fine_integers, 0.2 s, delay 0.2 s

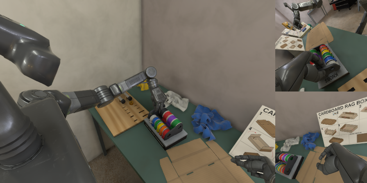R 520 -237 210, -5 78 -62, 95 -14 -26, 3, tips 15 33 124, 16 60 125, 6 44 74, -10 40 66, -21 39 60. L 538 209 131, 0 0 -100, 14 99 0, 3, tips 15 -37 124, 24 -54 126, 6 -55 126, -10 -43 56, -22 -42 51. Base. Camera 71 -235 741, 48 64 -60, 79 -61 -3
51973,-23676,20952,-18446,-13994,-6172,346,1488,3327,12412,1590,5968,12505,624,4377,7437,-969,4027,6638,-2111,3924,5977,53838,20906,13071,-2237,-31308,6,280,1496,-3681,12384,2389,-5443,12552,637,-5478,12553,-1033,-4323,5560,-2176,-4167,5081,0,0,0

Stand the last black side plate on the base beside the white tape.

51970,-23690,20947,-18443,-13991,-6173,348,1512,3261,12386,1594,5963,12485,621,4405,7431,-972,4028,6643,-2062,3927,5918,53761,20569,12557,-2264,-31690,713,0,1750,-5695,11591,2154,-4445,12145,555,-4501,12078,-1058,-4359,5538,-2112,-4115,5130,12,-6,-3
